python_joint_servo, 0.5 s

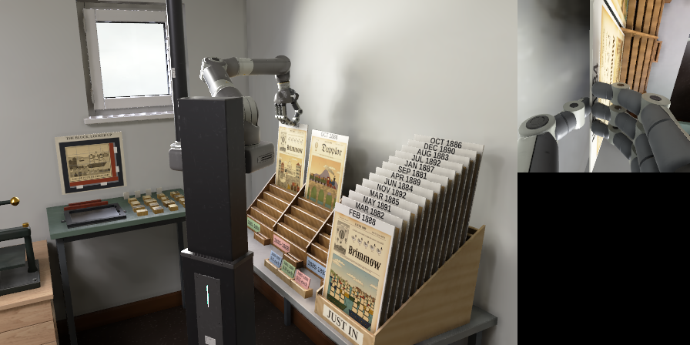R joints -57 67 -84 80 35 97 160, 703 140 541, 12 -9 -99, -85 51 -15, 0, tips 0 -27 176, 30 -7 166, 0 -7 167, -30 -7 166. Torso joints 991. Base. Camera -1248 -909 820, 82 52 -23, 53 -85 -3
arm.servo_j([-0.990, 1.167, -1.475, 1.389, 0.604, 1.685, 2.800])
arm.gripper.move(0.000)
arm.move_thumb(0.000, -0.027, 0.176)
arm.move_index(0.030, -0.007, 0.166)
arm.move_middle(0.000, -0.007, 0.167)
arm.move_ring(-0.030, -0.007, 0.166)
torso.move(0.991)
base.move(0.000, 0.000, 0.000)

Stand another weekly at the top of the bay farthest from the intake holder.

arm.servo_j([-0.986, 1.174, -1.456, 1.429, 0.643, 1.654, 2.779])
arm.move_thumb(0.000, -0.011, 0.169)
arm.move_index(0.030, -0.010, 0.165)
arm.move_middle(0.000, -0.010, 0.165)
arm.move_ring(-0.030, -0.010, 0.165)
